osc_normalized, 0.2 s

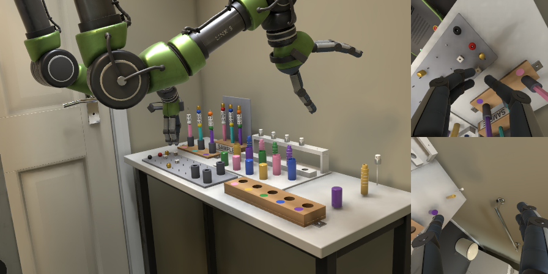R 578 -348 300, 78 -24 -58, 47 -39 79, 126, tips 0 -75 146, 12 74 147, -12 74 147. L 547 297 65, 0 0 -100, 76 65 0, 16, tips 0 17 146, 12 -16 147, -12 -16 147. Base. Camera -174 -952 416, 55 80 -24, 81 -58 -7

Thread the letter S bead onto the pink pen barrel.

[0.000, 0.000, 0.000, 0.000, 0.000, 0.000, -1.00, 0.000, 0.000, 0.000, 0.000, 0.000, 0.000, 0.000, 0.000, 0.000, -0.005, -0.001, -0.006, 0.000, 0.000, 0.000, 0.75, 0.000, 0.000, 0.000, 0.000, 0.000, 0.000, 0.000, 0.000, 0.000, 0.000, 0.000, 0.000]
